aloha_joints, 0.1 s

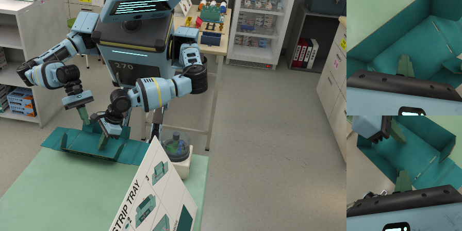R joints 97 36 -60 114 -115 76 17, 542 -69 55, 36 46 -81, 79 -61 1, 0. L joints 126 21 -100 82 -90 58 12, 628 26 17, 26 -32 -91, -77 -63 0, 0. Torso joints 321. Base. Camera 1519 444 824, -82 -13 -56, -20 98 6
[2.200, 0.363, -1.744, 1.430, -1.574, 1.013, 0.202, 0.00, 1.686, 0.636, -1.049, 1.995, -2.008, 1.323, 0.289, 0.00, 0.321, 0.000, 0.000, 0.000]

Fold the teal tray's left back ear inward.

[2.193, 0.358, -1.748, 1.422, -1.574, 1.011, 0.197, 0.00, 1.737, 0.675, -1.013, 2.057, -2.013, 1.376, 0.426, 0.00, 0.320, 0.000, 0.000, 0.000]
